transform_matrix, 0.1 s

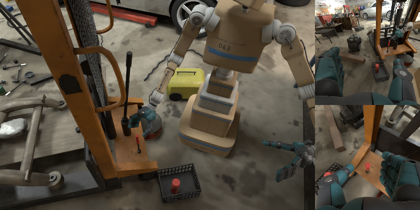R 542 -447 556, 62 -26 -74, -39 -92 0, 84, tips 0 -56 180, 43 54 184, 14 54 184, -14 54 184, -43 54 184. L 602 356 819, 40 -86 -30, -91 -40 -7, 156, tips 0 97 180, 43 -93 183, 14 -93 183, -14 -93 183, -43 -93 183. Camera 1297 -18 1911, -58 -23 -78, -36 93 0
right matrix: 0.683 -0.385 0.621 0.542 -0.285 -0.923 -0.259 -0.447 0.672 -0.001 -0.740 0.556; gripper: 0.084; thumb: 0.000 -0.056 0.180; index: 0.043 0.054 0.184; middle: 0.014 0.054 0.184; ring: -0.014 0.054 0.184; little: -0.043 0.054 0.184
left matrix: 0.056 -0.914 0.402 0.602 -0.304 -0.399 -0.865 0.356 0.951 -0.074 -0.301 0.819; gripper: 0.156; thumb: 0.000 0.097 0.180; index: 0.043 -0.093 0.183; middle: 0.014 -0.093 0.183; ring: -0.014 -0.093 0.183; little: -0.043 -0.093 0.183

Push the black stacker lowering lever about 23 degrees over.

right matrix: 0.684 -0.385 0.620 0.542 -0.285 -0.923 -0.258 -0.447 0.672 0.000 -0.741 0.556; gripper: 0.083; thumb: 0.000 -0.055 0.180; index: 0.043 0.053 0.184; middle: 0.014 0.053 0.184; ring: -0.014 0.053 0.184; little: -0.043 0.053 0.184
left matrix: 0.056 -0.914 0.401 0.601 -0.304 -0.398 -0.866 0.356 0.951 -0.073 -0.301 0.818
